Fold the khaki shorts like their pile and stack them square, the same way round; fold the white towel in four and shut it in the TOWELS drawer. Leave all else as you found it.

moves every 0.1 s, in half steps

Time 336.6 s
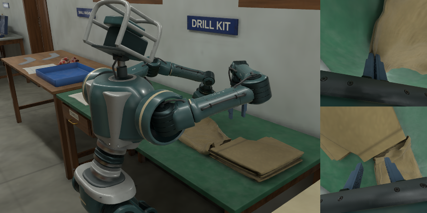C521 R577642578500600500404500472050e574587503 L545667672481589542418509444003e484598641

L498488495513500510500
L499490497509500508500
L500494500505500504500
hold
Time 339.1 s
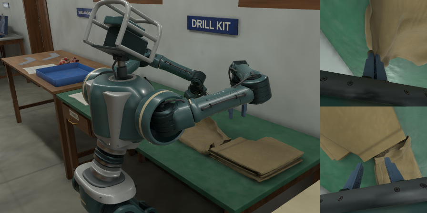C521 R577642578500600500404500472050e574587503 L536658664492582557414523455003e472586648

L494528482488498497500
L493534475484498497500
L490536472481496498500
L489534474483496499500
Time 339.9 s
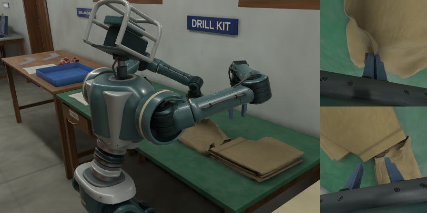C521 R577642578500600500404500472050e574587503 L533670656493591540416516448003e470592650

hold
hold
L498502499497498503500
L494504498492498503500
L491504496488498503500
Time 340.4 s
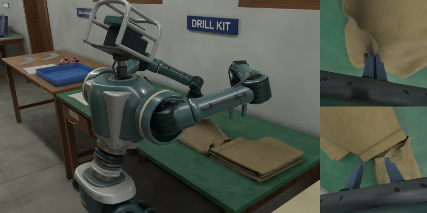C521 R577642578500600500404500472050e574587503 L532670655491592538417514446003e470592650

L490506493485496504500
L490506493483496504500
L490506493483496504500
L488506493483496504500
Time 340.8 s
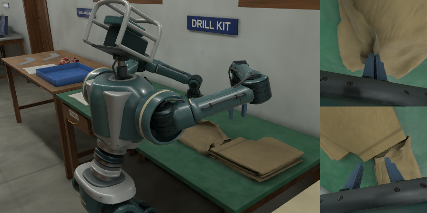C521 R577642578500600500404500472050e574587503 L530671654488596526418505443003e468594652

L488508493482496506500
L488506493484496506500
L490506493484496506500
L490506493483496504500e497504503
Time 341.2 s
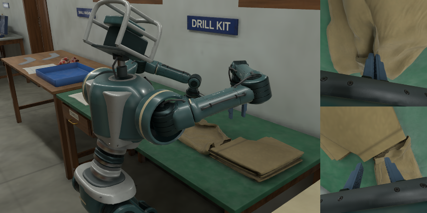C521 R577642578500600500404500472050e574587503 L527673652483598514420494441003e467596653

L488506493483496504500
L490504493488496503500
L493504495490498504500
hold
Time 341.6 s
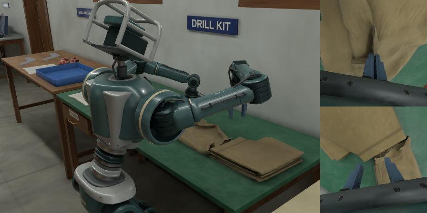C521 R577642578500600500404500472050e574587503 L525674651481598503421486440003e466598654

hold
hold
hold
L498504499
L496510498
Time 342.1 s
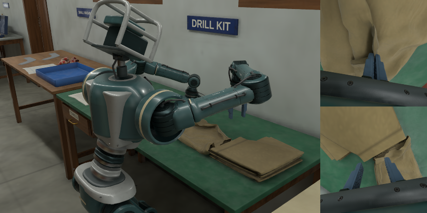C521 R577642578500600500404500472050e574587503 L525674651480598502421486440003e466598654

L496514498502500501500
L498512499
hold
hold
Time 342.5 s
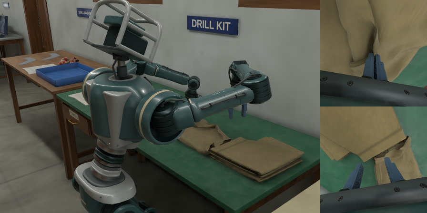C521 R577642578500600500404500472050e574587503 L525676651480598503421486440003e466599654

hold
hold
L500502500500500500511
hold
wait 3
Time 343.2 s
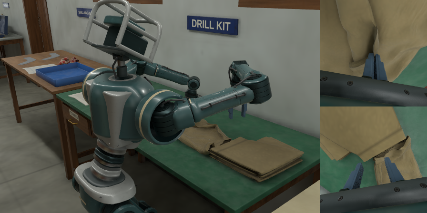C521 R577642578500600500404500472050e574587503 L525677651480598503421486440003e466599654

hold
hold
hold
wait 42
L500500500501500498513
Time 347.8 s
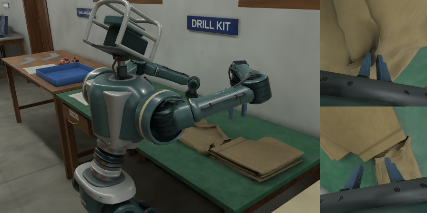C521 R577642578500600500404500472050e574587503 L525677651480598503421486440014e466599654

hold
L500498500500500500500
hold
L500500500500500500506
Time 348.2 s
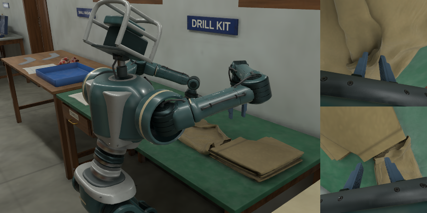C521 R577642578500600500404500472050e574587503 L525676651481598504421487440031e466599654

hold
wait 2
L499490502
L502478505498502499503
L505470513497502497500
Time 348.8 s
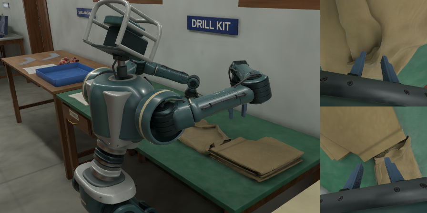C521 R577642578500600500404500472050e574587503 L525674651481598503421487440036e465598654

L506468522498500495500
L506476533498500490500
L506486537498500484503
L507492540497500481500
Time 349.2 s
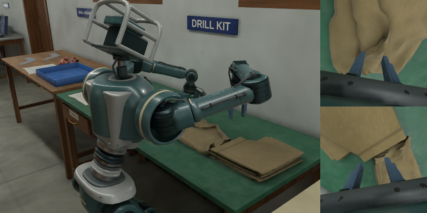C521 R577642578500600500404500472050e574587503 L526669657489599502420492441039e461597656

L508492538496502483500
L506494533497502486500
L503496523498500490500
L502498512e491494501
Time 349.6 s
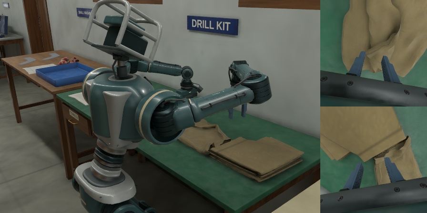C521 R577642578500600500404500472050e574587503 L527668664499600499419499441039e456598658

L500498504501500498500
hold
hold
L500506504498500504500
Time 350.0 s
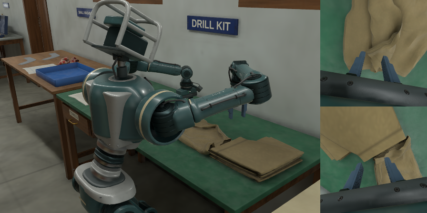C521 R577642578500600500404500472050e574587503 L527668665500600500419500441039e456597658

L501512507494500508497
L502516510490500513500
L502518512488500517497
L502520512488500519500
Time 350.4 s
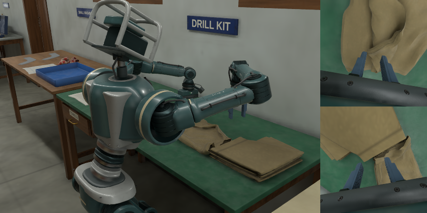C521 R577642578500600500404500472050e574587503 L528671667491599493420489442033e462600656

L502522512488500519497
L502528512488500519500
L500532511486498518500
L498534506490500513500
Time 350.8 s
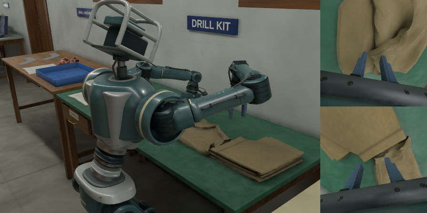C521 R577642578500600500404500472050e574587503 L528676670477596483423471443030e474608649

L497530501494500508500
L497518501498500506500
hold
hold
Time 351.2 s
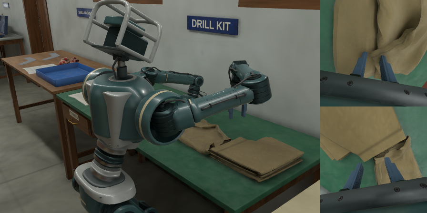C521 R577642578500600500404500472050e574587503 L527681670472594480424466445030e479612646

L502500501500500500497
L502500501500500500496
hold
L500500500500500500503
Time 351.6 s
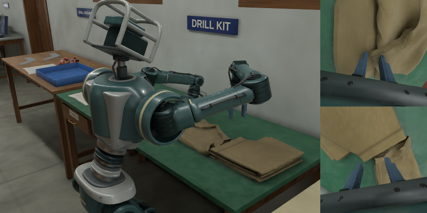C521 R577642578500600500404500472050e574587503 L527681670472594480424466445026e479612646

L499500502
hold
hold
L498500499500500500492
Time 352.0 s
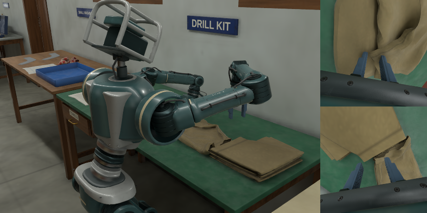C521 R577642578500600500404500472050e574587503 L527681670472594480424466445029e479612645

L498500499500500500490
hold
L500502500500500500490
L499502497500500500491
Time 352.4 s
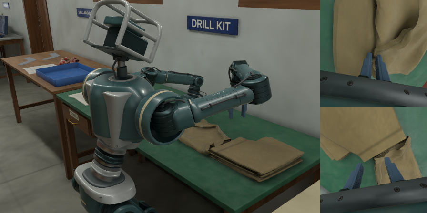C521 R577642578500600500404500472050e574587503 L527681670472594480424466445009e479612646

L499502497500500500497
L498500499
hold
L498502499500500500495
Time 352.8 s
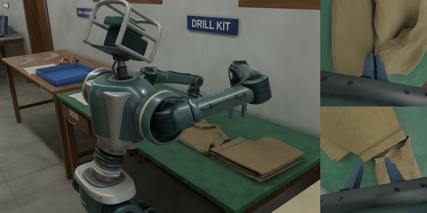C521 R577642578500600500404500472050e574587503 L527681670472594480424466445005e478612646

hold
hold
hold
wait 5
L499494502502500496500
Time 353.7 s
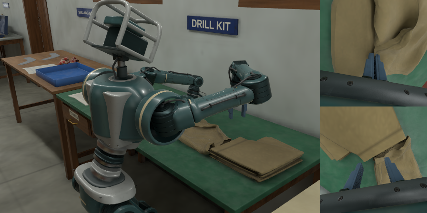C521 R577642578500600500404500472050e574587503 L527681670472594480424466445002e478612646

L500486504505500493500
L503476508506500492500
L505472509507500490500e478468517
L503476508506500492500
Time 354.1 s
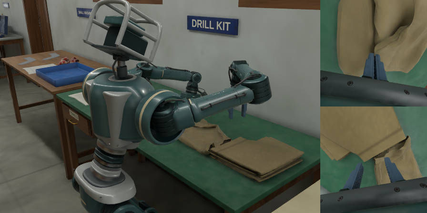C521 R577642578500600500404500472050e574587503 L527677671478596484422472444002e473607650

L501482507505498493500
L502490505
L501496503501500498500
hold
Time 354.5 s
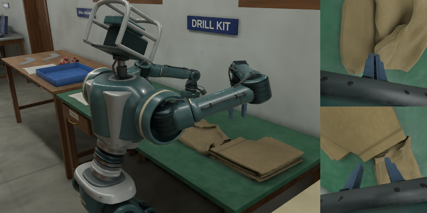C521 R577642578500600500404500472050e574587503 L527674672481597486422476443002e471605651

hold
L503494514503500497500
L509490530506500492500
L513484547510500487500
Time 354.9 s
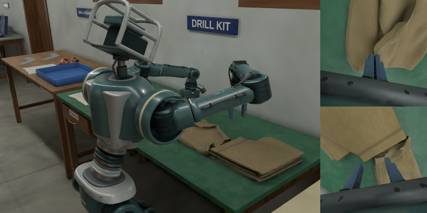C521 R577642578500600500404500472050e574587503 L528673675484598488421480442002e471604651

L516482559513500484500
L518492560514502482500
L517508557514502482500
L518520555512500481500
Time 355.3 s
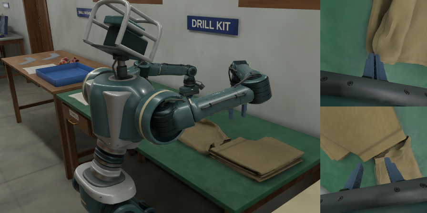C521 R577642578500600500404500472050e574587503 L532672689498600499419497442002e470605652

L517526551512498481500
L516526539511500485500
L511524526507500490500
L507514514504500495500
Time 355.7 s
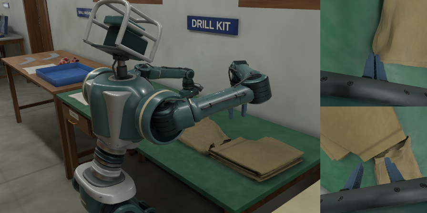C521 R577642578500600500404500472050e574587503 L535677697507600505419508441002e471609651

hold
hold
hold
L499504502
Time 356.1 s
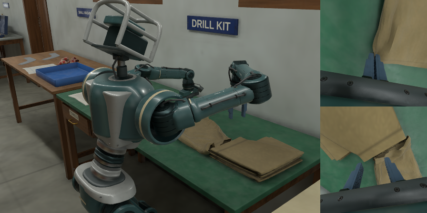C521 R577642578500600500404500472050e574587503 L535678697507600506419509442002e471609651

L500508504
L499512506
L499514506
L499514506
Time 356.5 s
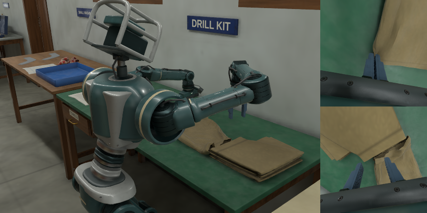C521 R577642578500600500404500472050e574587503 L535680698507600505419509442002e473611650

L500512504498498499500
L501506503
L501502503500500500500
hold
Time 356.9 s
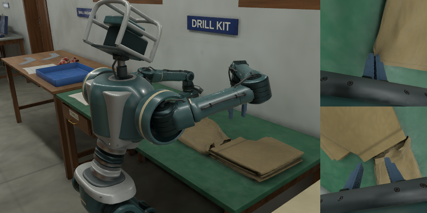C521 R577642578500600500404500472050e574587503 L535681699507600505420509441002e475613649

hold
L500502500500500500510
L500502500500500500509
hold
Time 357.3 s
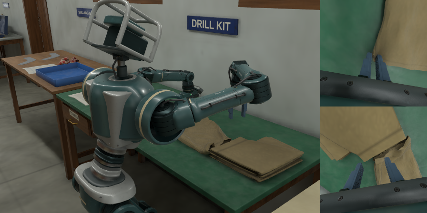C521 R577642578500600500404500472050e574587503 L535681699507600505420508441011e475613649

hold
L500500500500500500513
hold
hold
hold
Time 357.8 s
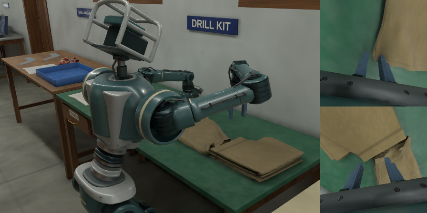C521 R577642578500600500404500472050e574587503 L535681699507600505420508441024e475613649

hold
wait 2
L500480500502500501505
R499500502 L500458496502500501510
R500504504501498503500e499500502 L500444478503500499500e464450524
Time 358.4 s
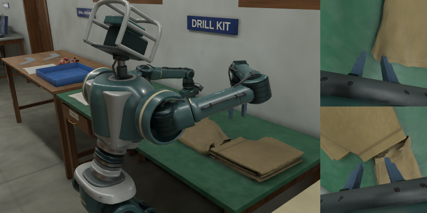C521 R577642578500600500404500472050e574587503 L535676698507600506420509441034e473610650

R499508508503496503500e501508503 L502446455503502499500
R497510512505492504500 L505456432504500502500
R498512514504490506500 L510466420506500502505
R498514514503490508500 L513470412506500502500
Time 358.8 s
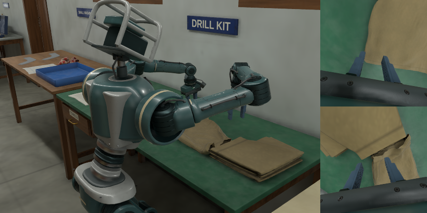C521 R577644581496600502406497466050e574589504 L537666683507599510419511442039e464599655

R497516516505490509500 L512472410504500500500
R497514516506490507500 L512472411504500500500e497466497
R497514516506492507500 L512472411504500502504e504464491
R496514516505492509500 L512472411504502502500e514470488
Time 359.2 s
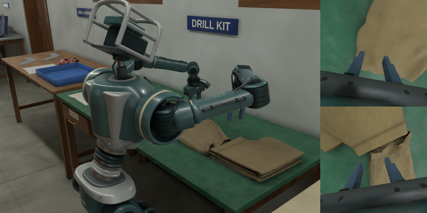C521 R576647584491599505408493460050e574592506 L539661665507599513420513442043e463592654

R497516516504490506500 L512476411506502502500e517474486
R498516514504490506500 L505484411506500502500e520476484
R496516514504492506500 L498496408506500502500
R496516514505494504500 L494504408506500502500
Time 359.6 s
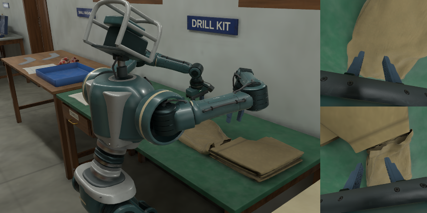C521 R575651588485598508412490453050e574595508 L541658643506598518419515443043e467587651

R498516514503494503500 L492508407506500502503
R499518513503494503500 L492508407505500504500
R499518513505494504500 L492508407505500504503e539486471
R497518512505494504500 L490508407506500502500e540486467
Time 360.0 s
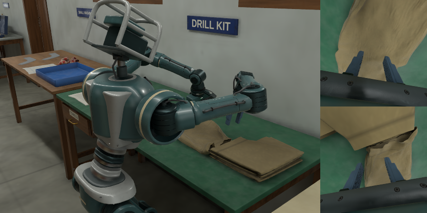C521 R575655590481598510415489449050e574598511 L539659623503597522419516444046e474584646

R496516514503492503500 L489510408506500502500e542490463
R498516514503492503500 L490510407505500504500e546494459
R498518514503494503500 L492508407505500504500e548494453
R499518513505494504500 L492508407506502502503e548496449
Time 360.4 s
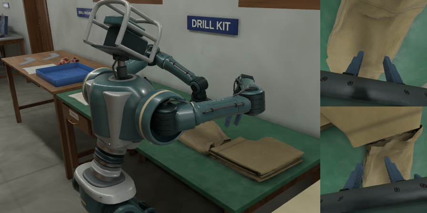C521 R575659593478597511418487444050e574601513 L537661602501596526418516445049e484583636

R497518512505494504500 L490508407506502502500e548498444
R497516512503494503500 L490508407506500502500e547502440
R496516514503494503500 L491508409503500503500e544502438
R500514511503494503500 L492508427503500503500e537506444
